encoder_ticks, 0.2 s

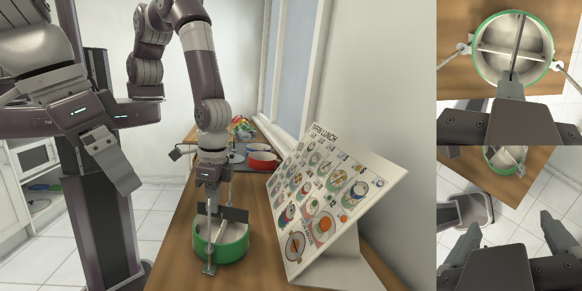R joints -13 29 25 82 31 43 -102, 485 -6 1120, -2 36 -93, 100 4 0, 94. L joints 0 44 27 87 0 21 35, 466 190 965, 0 0 -100, 57 -82 0, 2. Torso joints 875. Base. Camera 797 -52 1250, -75 58 -30, 61 79 1
1895,2378,2334,2986,2401,2542,891,94,2048,2552,2358,3039,2043,2290,2451,2,875,0,0,2048

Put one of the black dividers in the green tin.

1895,2378,2334,2987,2401,2542,891,94,2048,2554,2361,3040,2042,2282,2452,0,875,0,0,2048
